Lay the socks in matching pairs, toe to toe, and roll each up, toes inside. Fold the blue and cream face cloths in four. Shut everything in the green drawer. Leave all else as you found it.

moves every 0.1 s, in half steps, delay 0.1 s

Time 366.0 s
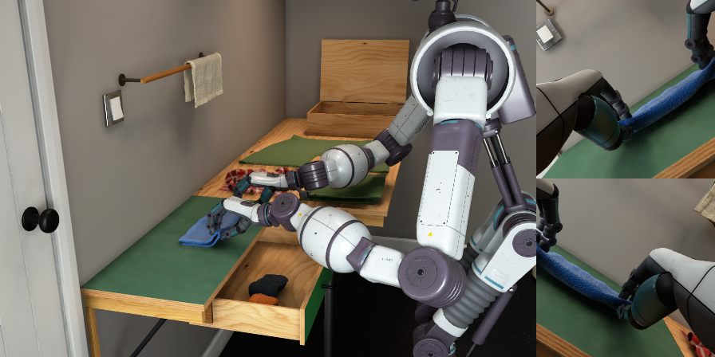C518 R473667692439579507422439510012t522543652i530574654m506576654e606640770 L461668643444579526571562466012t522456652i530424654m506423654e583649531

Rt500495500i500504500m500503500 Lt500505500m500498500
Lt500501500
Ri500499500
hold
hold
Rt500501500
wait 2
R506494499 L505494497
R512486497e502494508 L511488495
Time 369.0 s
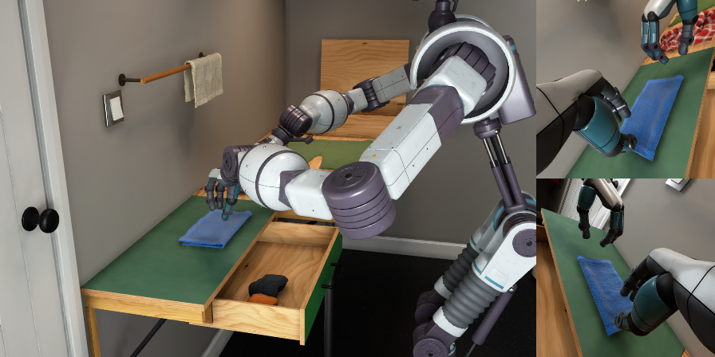C518 R482648691478597491417476449032t521532653i530584654m506584655e587592797 L462650641487597519544523413033t521469653i530415654m506416654e536594511

R492496500505474487500 L476494512488524492500e456488534
R490496500505476487500 L476494512488524492500
R489498498504478489500 L476496512490522492500
R491498498502480491500 L478500511492520494500
R493498497503488493500 L485500507495512497500
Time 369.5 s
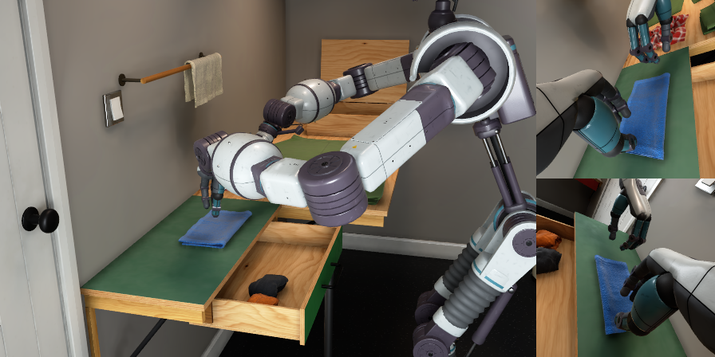C518 R480647691489599492428487432032t521532653i530584654m506584655e580583796 L456649643496599512526513404033t521469653i530415654m506416654e527593519

hold
hold
hold
R497502495500492500500t500498500i500502500m500502500 L490500510498506500500t500501500i500499500m500498500
R489504488502484498500t500495500i500505500m500505500 L477502524496514501500t500505500i500495500m500495500
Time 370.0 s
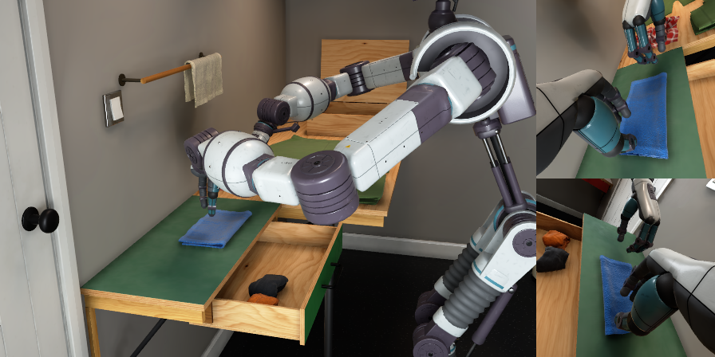C518 R479647690493599493431490428032t521532653i530584654m506584655e577581795 L454648644498599510521510403033t521469653i530415654m506416654e524594522

R482506482503480497500 L471506533496520499500
R480506476505480497500 L471508537494522499500
R480508474505478497500 L476508538494520499500t500501500i500499500
R482508473503478497500e458496468 L480508539494520501500
R483512471503478497500 L482510541494522501500
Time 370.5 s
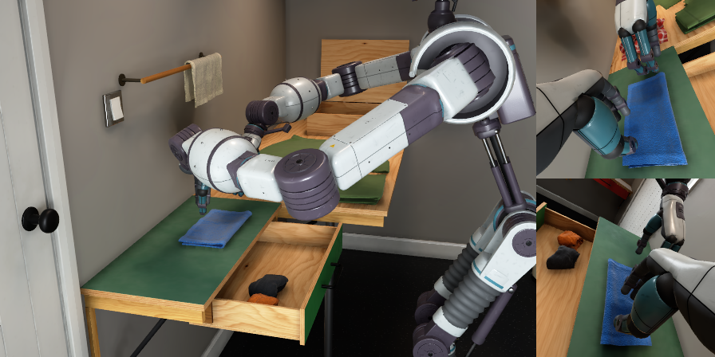C518 R475649685496600495445494417042t521527653i530589654m506589655e569581789 L448650653500600506504506400042t521473653i530411655m506411654e516596535

R481514469503480497500 L485512542494522501500
R480520466503480497500 L489518541496520499500
R478520464503480497500 L491520543496518499500
R476528458503482497500 L496530548496518501500
R477540454502484500500 L501540551497516503500e482510557
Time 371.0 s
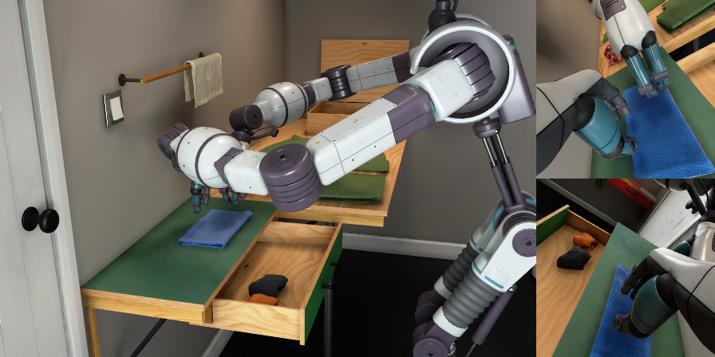C518 R470653677500600498462498407042t521527653i530589654m506589655e557583779 L444654664501600502484502401042t521473653i530411655m506411654e508598552

R481548461502486500500 L503548542498512502500e488514548
R486548474502490500500 L502548528498510500500e496516538
R493542485 L503546516e502518526
R499538494500498502500 L502540508e505516513
R500530498 L500530502500500502500
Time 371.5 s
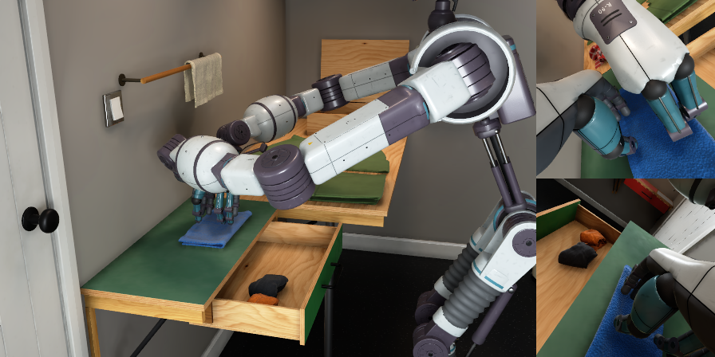C518 R465665668501600500473500404042t521527653i530589654m506589655e550590767 L445666673500600500473500404042t521473653i530411655m506411654e506602565

R500522500 L500520500
R500512500 L502510500
L502504500
hold
hold
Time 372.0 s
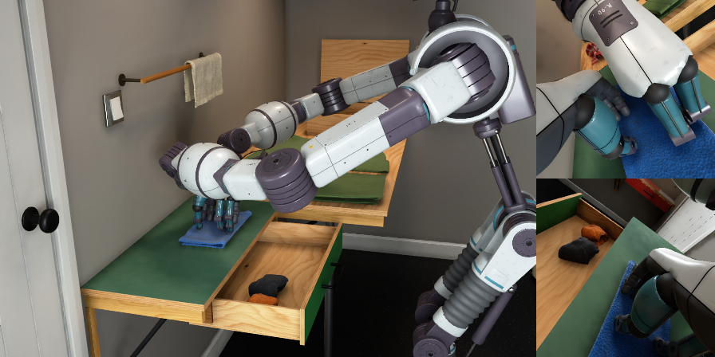C518 R465670668500600500473500404042t521527653i530589654m506589655e550593766 L445671674499600500473500404042t521473653i530411655m506411654e506604566

R500502500 L500502500
R500504500 L500506500
R500508500 L500508500
R500510502 L500508500
R500510502 L500508500
L500508500
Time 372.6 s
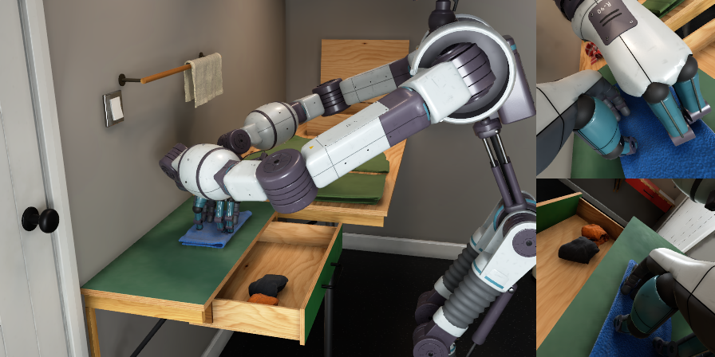C518 R465671668500600500473500404042t521527653i530589654m506589655e550593766 L445672674499600500473500404042t521473653i530411654m506411654e507605566

Lt501500500m500499500
R500508502i500501501 L498508500
R500510502
Rt501499501 L500508500m500499501
hold
Ri500502500
Rt501498500
Li501500501
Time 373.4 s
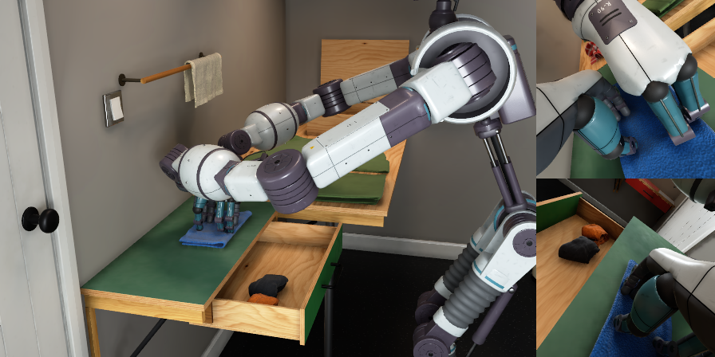C518 R465671668500600499473499404041t521527653i530588655m506589654e551594766 L445673674499600500473500404042t521473653i530411654m506411654e507605566

Ri500503500 Lm500498501
Rt500504500i500497500m500496500 Lt500496500i500503500m500503500
Rt500505500i500496500m500495500 Lt500494500i500506500m500505500
R500508502m500495500 L500508498i500507500
Rt500505500i500495500m500495500 L498506498t500495500i500506500m500505500
R498508502t500505500m500495500 Lt500495499i500507499m500505500
Ri500495500m500495500 Lt500495500i500507499m500505500
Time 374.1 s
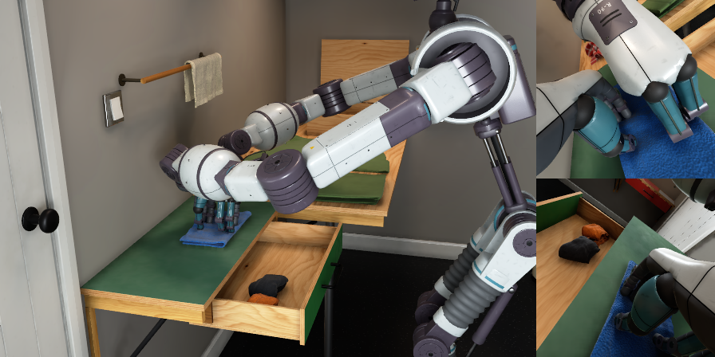C518 R465671668500600500473500404032t521532653i530584655m506584654e551594766 L445673674499600500473500404031t521468653i530417655m506417654e507605566

Rt500505500i500495500m500495500 Lt500495500i500506500m500505500
Rt500505500i500495500m500495500 Li500505500m500504500
Rt500506500i500495500m500495500 L500508498t500495500i500505500m500504500
Rt500506500i500495500m500495500 Lt500495500i500506500m500504501
Rt501506500i500494500m500495500 Lt500494500i500506500m500504501
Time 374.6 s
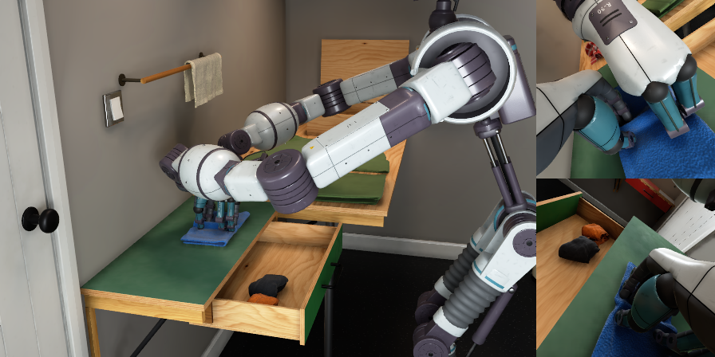C518 R465671668500600500473500404021t521537654i530578655m506577654e551594766 L445673674499600500473500404019t521464654i530424655m506423654e507605566

Rt501507500i500494500m500495500 Lt500494499i500507499m500505500
Rt501507499i500494500m500495500 L498508500t500494499i500507499m500506499
Rt500508499i500493499m500495500 Lt500494500i500507500m500506500
Rt500508499i500492499m500494500 Lt500499500i500506500m500505500
R500508502t500502499i500492499m500494499 Li500502499m500505500
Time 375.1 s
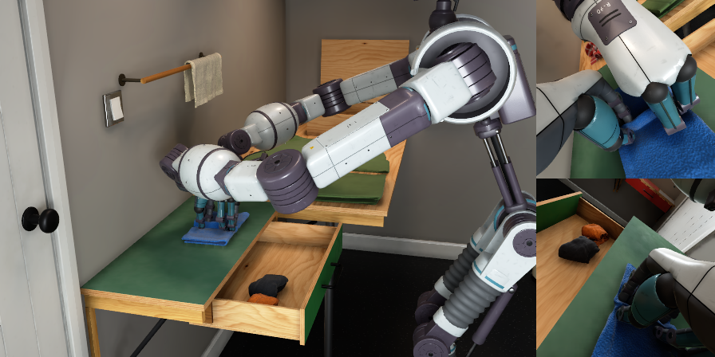C518 R465671668500600500473500404009t521542654i530572655m506571655e551594766 L445673674499600500473500404008t521459654i530431656m506430655e507605566

Ri500498499m500493499 Lm500506500
Rm500493499 L497508497m500506499
Rt501503499m500493499 Lt500496499i500503499m500502499
Rt501508498i500495499m500498498 Lt501488497i500508498m500503498
R500510502t502516496i500490497m501496497 Lt501480494i499513496m500505497
